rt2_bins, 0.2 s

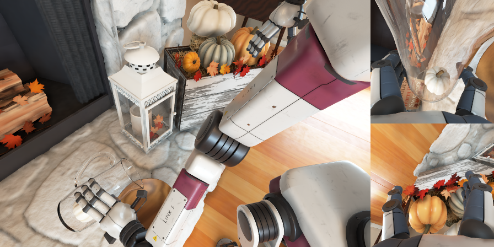R 638 9 693, 0 0 -100, 0 100 0, 126, tips 0 -75 145, 23 74 147, 0 74 147, -23 74 147. L 335 612 391, 79 57 -21, 6 -41 -91, 105, tips 0 64 145, 23 -56 148, 0 -59 147, -23 -61 147. Camera 92 468 962, 64 -22 -74, -20 -97 11

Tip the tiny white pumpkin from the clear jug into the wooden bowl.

0 128 128 128 128 128 128 0 128 128 128 128 128 128 128 128 128 128 128 128 114 122 126 158 152 104 74 128 128 128 128 128 128 128 128 128 128 128 128
